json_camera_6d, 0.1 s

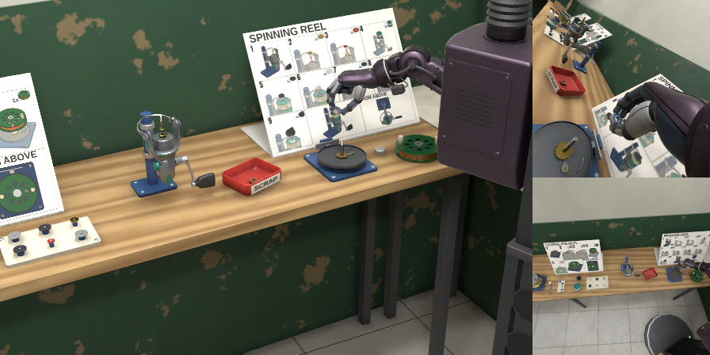R 164 -160 1814, -40 76 52, -89 -46 -1, 14, tips 13 25 104, 20 51 105, 5 53 105, -9 35 47, -18 35 43. Base. Camera 1620, -2 -88 -48
{"arm": {"position": [0.164, -0.160, 1.814], "rotation": [-0.229, 0.467, -0.854, -0.888, -0.460, -0.013], "gripper": 0.014, "thumb": [0.013, 0.025, 0.104], "index": [0.020, 0.051, 0.105], "middle": [0.005, 0.053, 0.105], "ring": [-0.009, 0.035, 0.047], "little": [-0.018, 0.035, 0.043]}, "base": [0.000, 0.000, 0.000]}

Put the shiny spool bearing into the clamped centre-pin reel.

{"arm": {"position": [0.165, -0.157, 1.812], "rotation": [-0.187, 0.467, -0.864, -0.888, -0.457, -0.056], "gripper": 0.000, "thumb": [0.014, 0.037, 0.100], "index": [0.019, 0.046, 0.104], "middle": [0.005, 0.046, 0.103], "ring": [-0.009, 0.036, 0.047], "little": [-0.018, 0.035, 0.043]}, "base": [0.000, 0.000, 0.000]}
